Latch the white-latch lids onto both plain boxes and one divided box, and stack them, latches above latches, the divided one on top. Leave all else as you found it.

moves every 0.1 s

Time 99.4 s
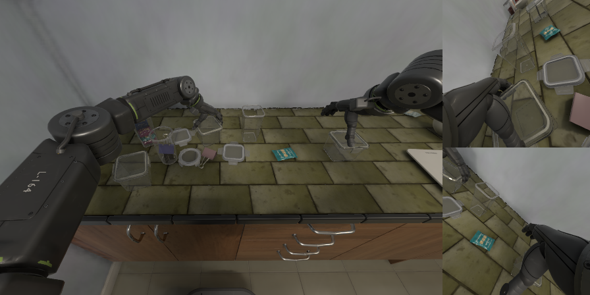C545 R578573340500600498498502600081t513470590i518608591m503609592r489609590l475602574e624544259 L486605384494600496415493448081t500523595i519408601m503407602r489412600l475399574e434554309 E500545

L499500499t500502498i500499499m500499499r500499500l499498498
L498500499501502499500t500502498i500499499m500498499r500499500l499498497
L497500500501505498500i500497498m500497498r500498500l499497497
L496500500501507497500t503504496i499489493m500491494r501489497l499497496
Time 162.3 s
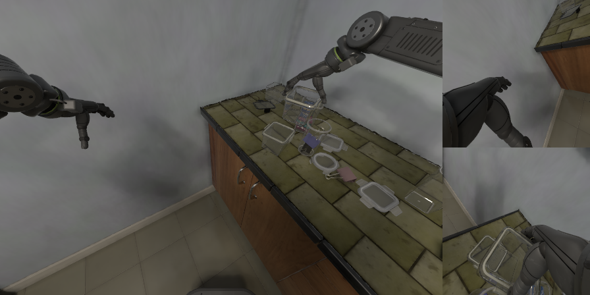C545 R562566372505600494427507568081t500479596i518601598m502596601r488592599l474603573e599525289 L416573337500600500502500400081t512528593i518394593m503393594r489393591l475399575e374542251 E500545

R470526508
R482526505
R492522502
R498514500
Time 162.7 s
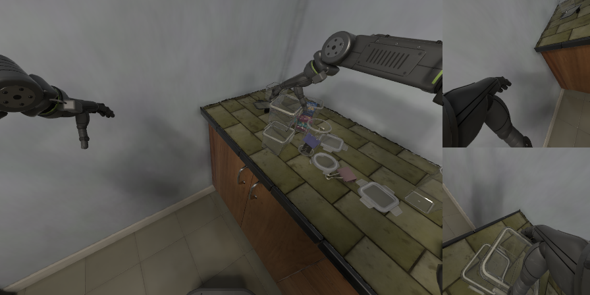C545 R554575374504600495429506570081t500480597i518601598m502596601r488592599l474603573e596527292 L416573337500600500502500400081t512528593i518394593m503393594r489393591l475399575e374542251 E500545

hold
hold
Ri500496502r501488502
Rr501487503
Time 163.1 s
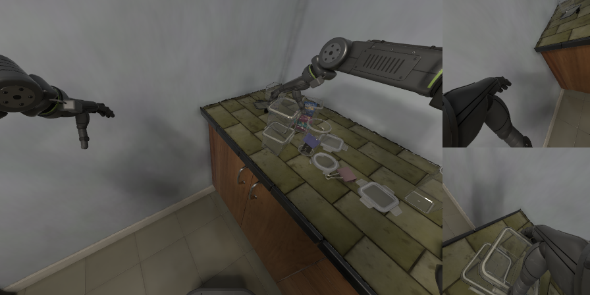C545 R553577374503600495429506570081t500480597i518600599m502595601r488591599l474603573e596528292 L416573337500600500502500400081t512528593i518394593m503393594r489393591l475399575e374542251 E500545

Ri499495503r501486503
hold
Rr501488502
Ri500497501r500495500
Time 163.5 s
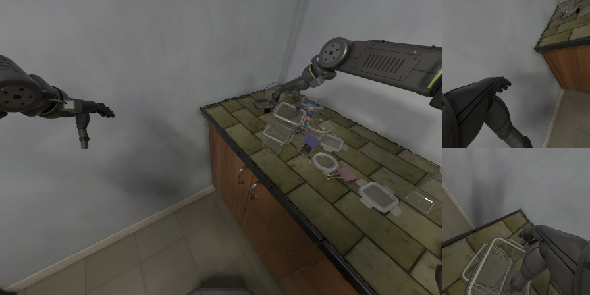C545 R553577374503600495429506570076t498500603i517596601m502583603r489579602l474603573e596528292 L416573337500600500502500400081t512528593i518394593m503393594r489393591l475399575e374542251 E500545

Rr500497500
hold
hold
hold
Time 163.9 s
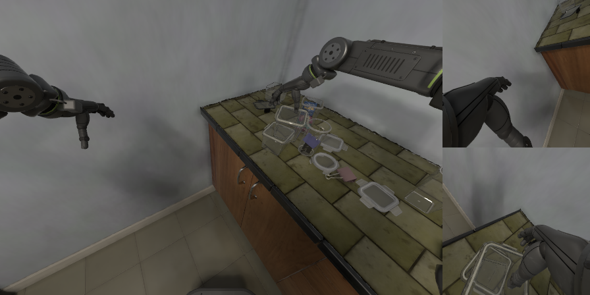C545 R553577375504600495429506570072t498504604i518594602m502582603r489576602l474603573e596528292 L416573337500600500502500400081t512528593i518394593m503393594r489393591l475399575e374542251 E500545

R500488498t515486499i500494503m501507502r501514500l502487512
R500481498t515480497i500500499m501513500r501519498l501492508
R501494496501498500500t512477493i500506495m501517495r501521494l502496503
R501517494501497500500t503481491i500513492m500518491r500516492l500505495
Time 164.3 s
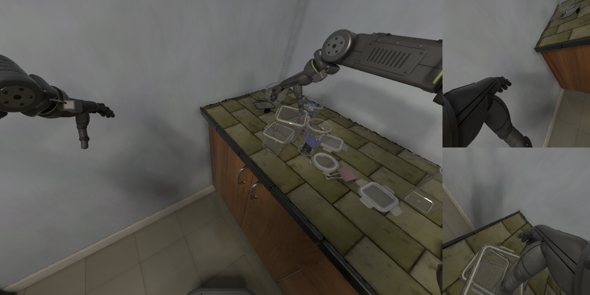C545 R554574374504600495428506569081t512483600i517595601m503596601r490596599l476595581e596527292 L416573337500600500502500400081t512528593i518394593m503393594r489393591l475399575e374542252 E500545

R502542493502496501500t502485490i500513490m500512492r500514491l499509491e509517501
R502554493502496501500t505490493m500509494r500510493
R502552493501496501500t502495496i500504496
R501547494501497501500t502502501
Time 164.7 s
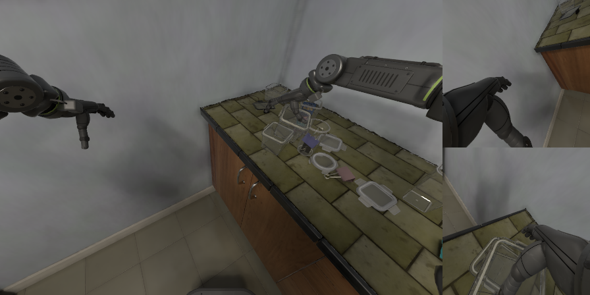C545 R554585373506600496425507566081t510467588i518607592m503607594r490608591l475603573e599532295 L416572337500600500502500400081t512528593i518394593m503393594r489393591l475399575e374542254 E500545

R499543500t505505503m500501499
R500503508499500501500t506505503i500502499m500501499r500502499l499502498e500500500 B500500500
Rt509505503
R501501510t510504503i500501499m500501499r500501499
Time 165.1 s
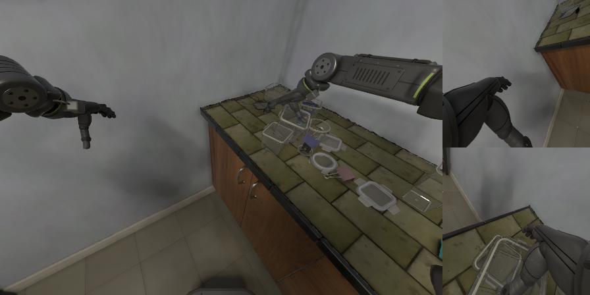C545 R555586373510599492425513565081t514468587i518608592m503608593r489609590l474604571e596532294 L416574338500600499502499400081t512528593i518394593m503393594r489393591l475399575e374542253 E500545

Rt505505503
Rt502506504
hold
R501503500t501506505
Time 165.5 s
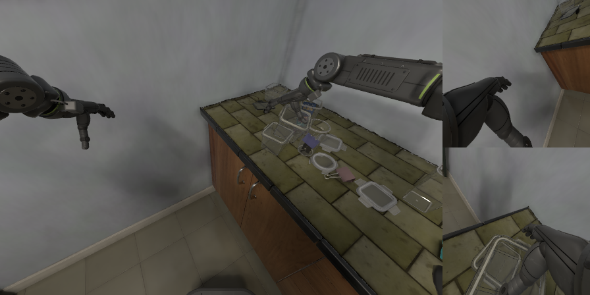C545 R555585372508599493425511565081t514468588i518608591m503609593r489609589l474604571e597532294 L416573337500600500502500400081t512528593i518394593m503393594r489393591l475399575e374542253 E500545

R500502501
R500501500t501507505
Rt500507505
R501500499
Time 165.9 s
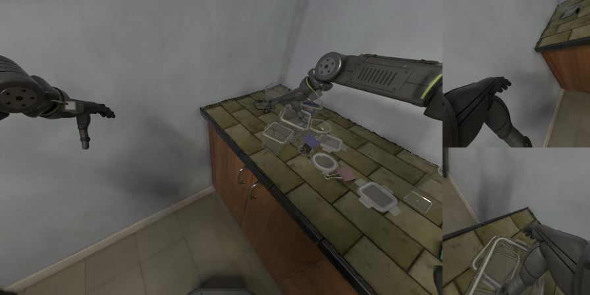C545 R555585372507600493425510565081t514469588i518608591m503609593r489609589l474604571e598532293 L416573337500600500502500400081t512528593i518394593m503393594r489393591l475399575e374542252 E500545

R501499499t499507505
R501499499
R501499499
R501499499t499505504
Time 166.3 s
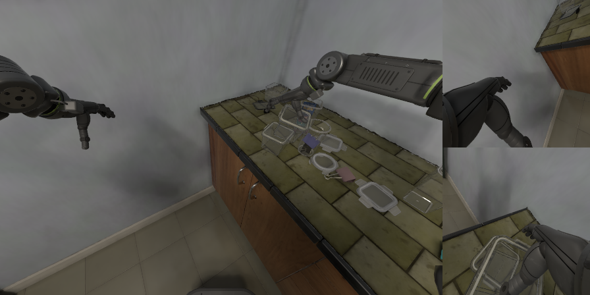C545 R555584372507600494425509565081t513471590i518608591m503609593r489609589l474604571e598531293 L416573337500600500502500400081t512528593i518394593m503393594r489393591l475399575e374542252 E500545

Rt499504503
R501500500
R500499500t499502502
R500498501t498502502
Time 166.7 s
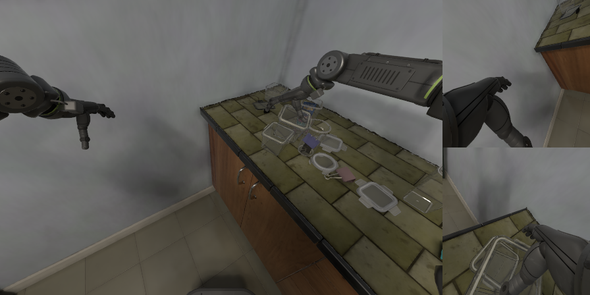C545 R555584372507600494425509565081t513471590i518608591m503609593r489609589l474604571e598531292 L416573337500600500502500400081t512528593i518394593m503393594r489393591l475399575e374542252 E500545

R499497501t498501502
R499497501t498501501
R499496501501500500500
R499493500t499500500
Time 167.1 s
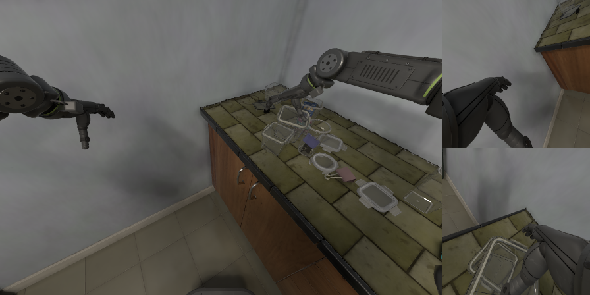C545 R554583373506600494425508565081t512472591i518608591m503609593r489609589l474604571e598531292 L416573337500600500502500400081t512528593i518394593m503393594r489393591l475399575e374542251 E500545

R500490499
R501486497501498501500t501499500
R506486494501494501500
R512488488501489501500t501499499
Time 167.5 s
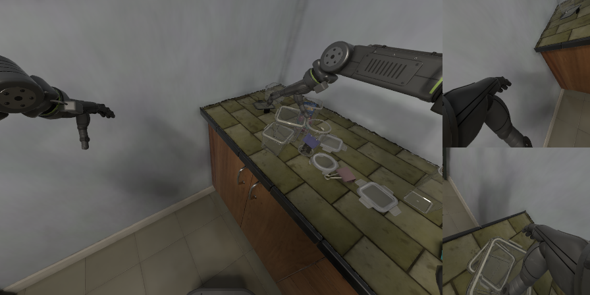C545 R555579372506600496422507563081t512471591i518608591m503609593r489609589l474604571e598530292 L416573337500600500502500400081t512528593i518394593m503393594r489393591l475399575e374542251 E500545

R516491485501486501500
R516494485501487502500
R513497489501490501500
hold
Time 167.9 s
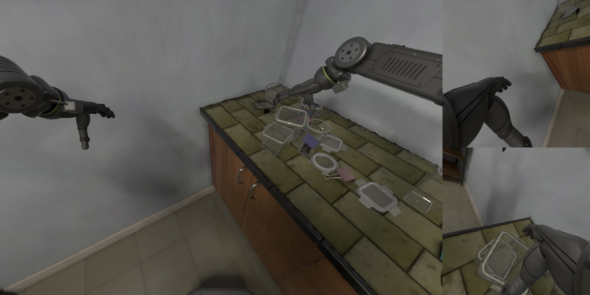C545 R560577368505600498414505551081t512470590i518608591m503609593r489609589l474604571e602532289 L415573337500600500502500400081t512528593i518394593m503393594r489393591l475399575e374542252 E500545

R503499497
hold
hold
hold
R500503499500499500500t500501502i500498501m500498501r500499501l501499502
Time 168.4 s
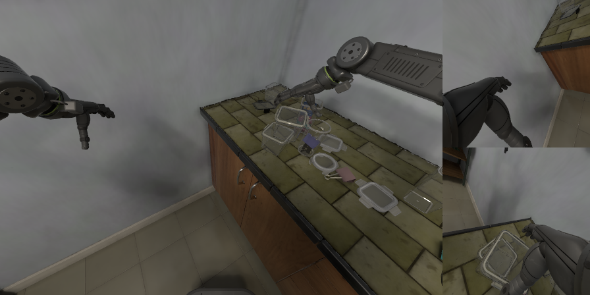C545 R560577368505600498414506550081t512470590i518608591m503609593r489609589l474604571e603532289 L416573337500600500502500400081t512528593i518394593m503393594r489393591l475399575e374542251 E500545

R500508500499497500500t500503503i500499501m500499501
R500513501499496500500t500501501i500499501m500499501e494505507
R500516502499495500500t500503502i500499501m500499500r500499501e493506508
R500516502499495500500t500499500
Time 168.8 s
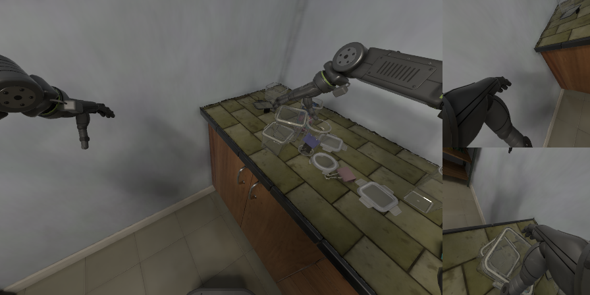C545 R560581368505600497411506546081t512473593i518607592m503607593r490608591l475603573e602533290 L416573337500600500502500400081t512528593i518394593m503393594r489393591l475399575e374542251 E500545

R500513501499496500500t500503502i500498501m500498501
Rt500499499i500501500m500501500
Ri500501500m500501500
hold
R500500499
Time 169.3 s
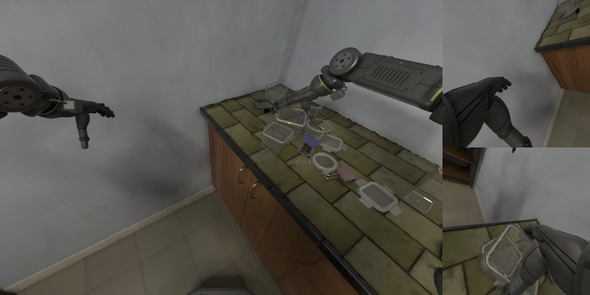C545 R560583369506600497410507543081t512472592i518607593m503607594r490607591l475603573e601535291 L416573337500600500502500400081t512528593i518394593m503393594r489393591l475399575e374542252 E500545

hold
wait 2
Rt494502502i501494505m500495506r499495506
Rt488511507m500492506r499490507
Rt489519510i501486507m500488506r499485507
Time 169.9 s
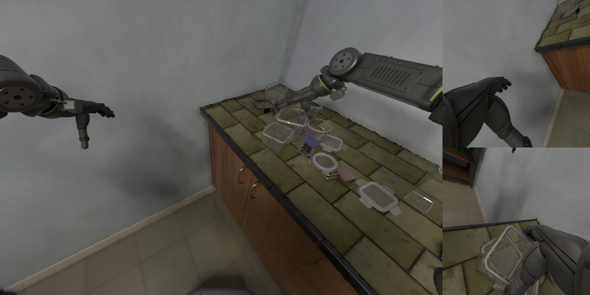C545 R560583369506600497410507543081t505477596i518603596m503602599r489601597l475603573e601535292 L416573337500600500502500400081t512528593i518394593m503393594r489393591l475399575e374542251 E500545

Rt490521508i501494505m500485505r500484506
Rt490525505i499494504m500485504r501484505
Rt491528505i499493504m500484503r501484504
Rt493530505m500484502r501484504
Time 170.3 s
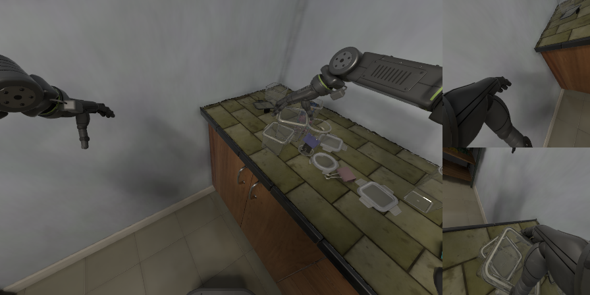C545 R560583369505600497410506543081t495480596i519603597m503596601r489593599l475603573e601535292 L416573337500600500502500400081t512528593i518394593m503393594r489393591l475399575e374542252 E500545

Rt496532505m499484502r501484503
Rt499533506i499492504m499484502r501484503
Rt500535506
Ri499493503
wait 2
R501499499
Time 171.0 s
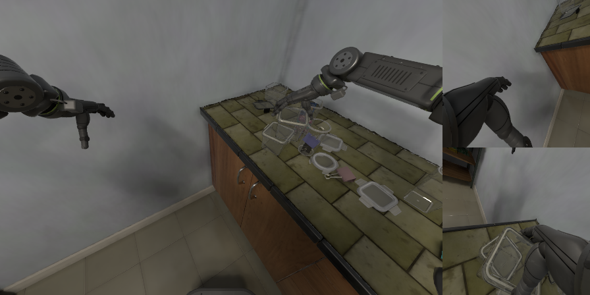C545 R560583369505600497410506543081t495482596i520603597m503596601r489594599l475603573e601535292 L416573337500600500502500400081t512528593i518394593m503393594r489393591l475399575e374542252 E500545

R500496499
R498493499500503500500
R495490500500506501500
R491491501500512501500
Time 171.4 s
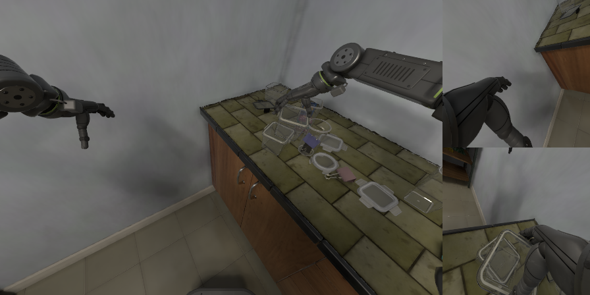C545 R559580369505600496412506547081t491495600i519596601m503588602r489584601l475603573e601534291 L416573337500600500502500400081t513528593i518394593m503393594r489393591l475399575e374542252 E500545

R488497502500516501500t502526503i499494503r501489502
R487502504500519501500t506506502r501499500
R486503504500519502500t509499502m499494500r501501500
R488503503500517502500t511498503e497490499
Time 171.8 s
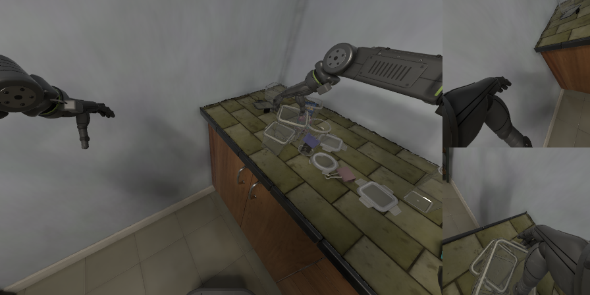C545 R555579371504600495422506563074t489500599i518592603m503580603r490580602l475603573e600531291 L416573337500600500502500400081t512528593i518394593m503393594r489393591l475399575e374542252 E500545

R490502501500513502500t505521501m500492500r500492500
Rt503524500
Rt501524499m500493499
Rt503516500m500492499r500494500
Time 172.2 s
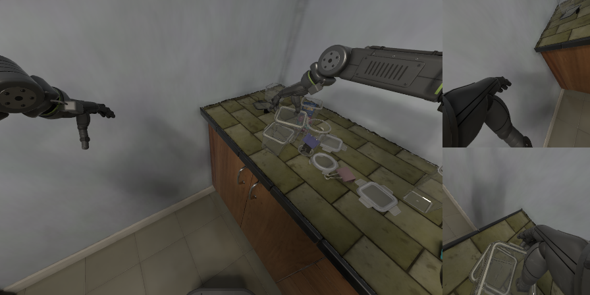C545 R552579371503600495430506571061t487510598i518592603m502576603r490576602l475603573e599528291 L416573337500600500502500400081t512528593i518394593m503393594r489393591l475399575e374542252 E500545

R501504500t503508500m500494499
Rt504505500r500496500
Rm499498500r499499500
R501500499500500500500t504503501m499500500r499501500
Rt504501501m499501500r499502500
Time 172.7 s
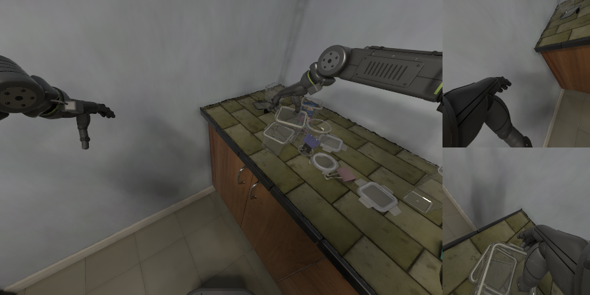C545 R552580371503600495430506571059t488511597i518592603m502574603r489575602l475603573e599528291 L416573337500600500502500400081t512528593i518394593m503393594r489393591l475399575e374542252 E500545

hold
hold
Rt502500501m500499500
hold
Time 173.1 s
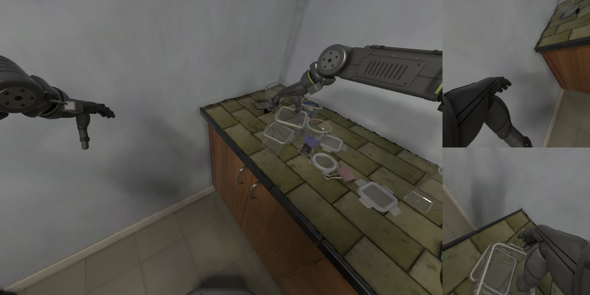C545 R552579371503600495430506571060t489511598i518592603m501575603r489576602l475603573e599528290 L416573337500600500502500400081t512528593i518394593m503393594r489393591l475399575e374542251 E500545

R501497499t502500501
R501494499
R501490499
R500488499
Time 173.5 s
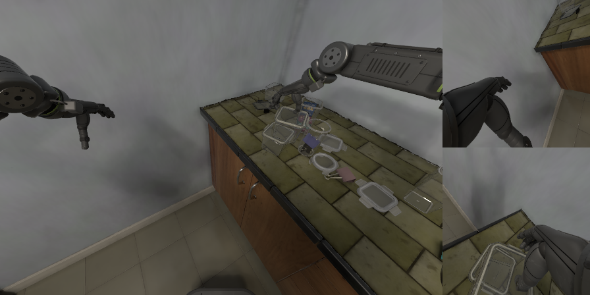C545 R552578371503600495430506571059t491511598i518592603m501574603r489576602l475603573e599528290 L416573337500600500502500400081t512528593i518394593m503393594r489393591l475399575e374542251 E500545

R500490499
hold
hold
hold
R502499498500498500500t513493505i500494502m502505503r501503500l500493507
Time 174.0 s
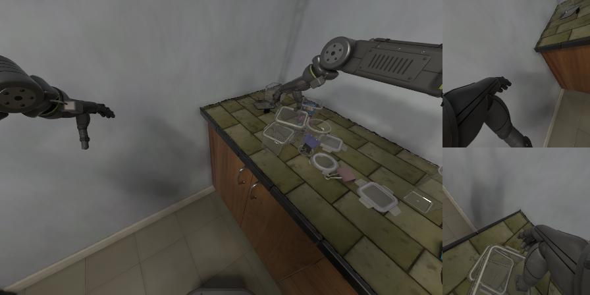C545 R552576371503600495430506571059t491511598i518592603m501574603r489576602l475603573e598527290 L416573337500600500502500400081t512528593i518394593m503393594r489393591l475399575e374542251 E500545

R504499497501495500500t517484505i499492502m502510502r501508500l501483515
R507500496501491501500t517482504i499499500m502515501r500514500l501488510
R509500495502489501500t512478497i500510495m501517497r500517497l501497503
R511500494502487501500t507480493i500517491m500518493r500518493l501507494
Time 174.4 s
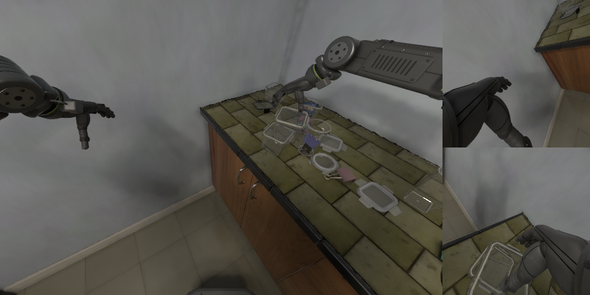C545 R554576370503600496424505565081t509493603i517586605m504589604r489590602l476589585e600529290 L416573337500600500502500400081t512528593i518394593m503393594r489393591l475399575e374542251 E500545

R511499494502486501500t502480490i500521487m500517490r500515491l499512489
R511500494502486502500t501486491i500514491
R510500494502487502500i500509493m500508494r500508494
R509500495501489501500r500505496
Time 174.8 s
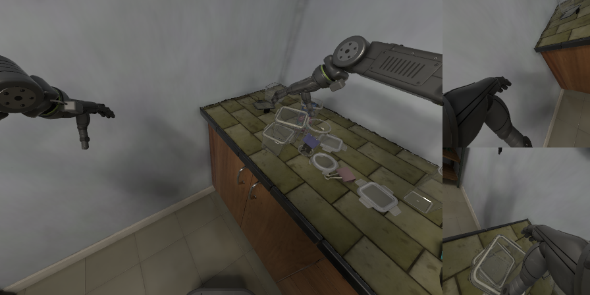C545 R557576369501600499414502552081t512473593i517606594m503606595r489605593l476599577e602533289 L416573337500600500502500400081t512528593i518394593m503393594r489393591l475399575e374542251 E500545

R507499496501491501500l499503497
R504499497l499503497
Rl499503496
Rl499503497
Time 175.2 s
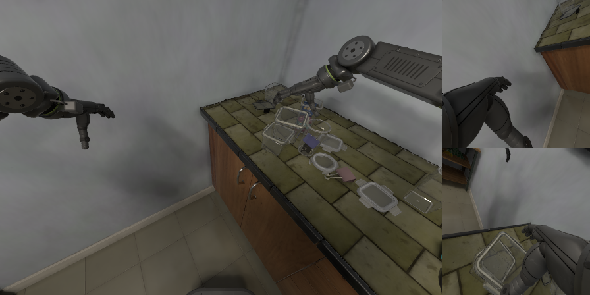C545 R559576368501600500411501545081t512472592i517607592m503608593r489608590l475601575e603534289 L416573337500600500502500400081t512528593i518394593m503393594r489393591l475399575e374542251 E500545

hold
hold
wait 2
R501503499
R501508499
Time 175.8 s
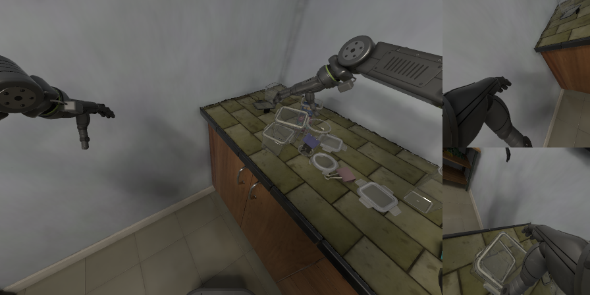C545 R559576368501600500411501545081t512472592i517607592m503608593r489608590l475603572e603534289 L416573337500600500502500400081t512528593i518394593m503393594r489393591l475399575e374542251 E500545

R501514498500501500500
R501518498500502500500e501504501
R501518498
R501514498500502500500
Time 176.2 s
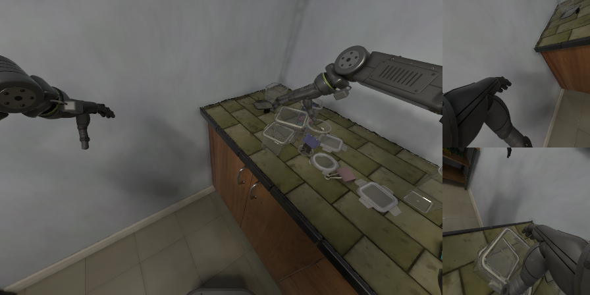C545 R559581368501600500411501546081t512472592i517607592m503608593r489608590l475603572e604536289 L416573337500600500502500400081t512528593i518394593m503393594r489393591l475399575e374542251 E500545

R500508498
hold
hold
hold
Rt500503502i500498502m500498502r500497502l501497503
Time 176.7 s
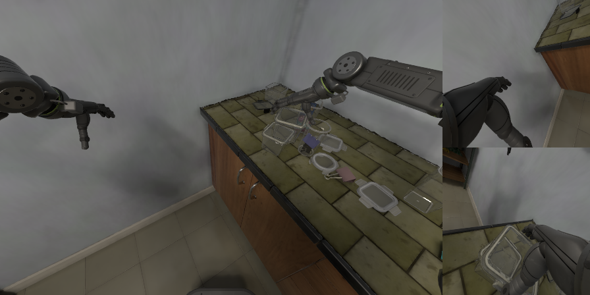C545 R559583368501600500412501547081t512472592i517607592m503608593r489608590l475603572e604536289 L416573337500600500502500400081t512528593i518394593m503393594r489393591l475399575e374542251 E500545

Rt500507505i500492506m500492506r500492506l502493507
R501500499t500512508i500488509m500488509r500488508l502490509
Ri500487508m500488508r500489508l501491508
Rt500500501i500497502m500493504r500494504
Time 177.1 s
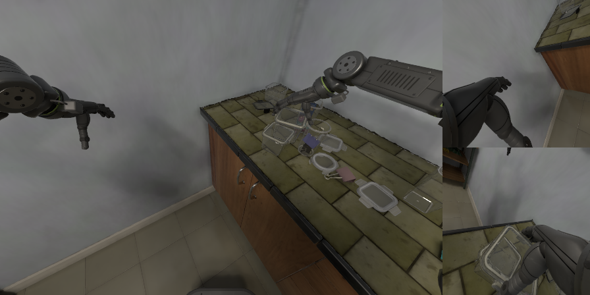C545 R559583368501600500412501547081t512477597i518601598m503598601r489598598l476593582e604536289 L416573337500600500502500400081t512528593i518394593m503393594r489393591l475399575e374542252 E500545

Rt500499498i500496501m500502497r501500500l500499501
Rt500502500i500496501r501499500
Rt500506502i500493503m500499500l500500499
Rt499506503i500494503m500496502l500497502
